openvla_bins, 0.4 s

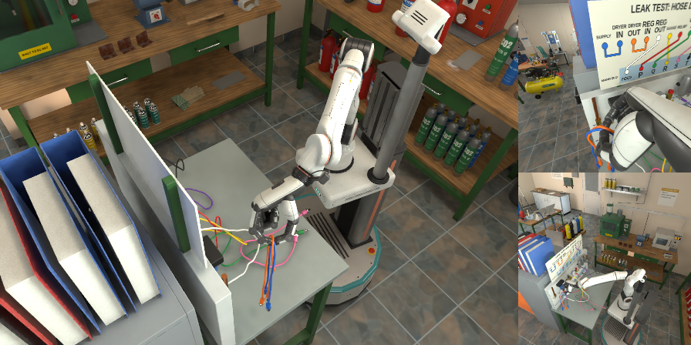R 36 198 1133, 0 98 18, -100 0 -3, 0, tips 24 54 154, 26 75 157, 9 64 89, -15 61 79, -31 59 72. Base. Camera 1409, 1 -64 -77

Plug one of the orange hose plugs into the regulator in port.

108 111 153 128 128 128 1 128 128 128 128 128 128 128 128 128 128 128 128 128 128 128 128 128 128
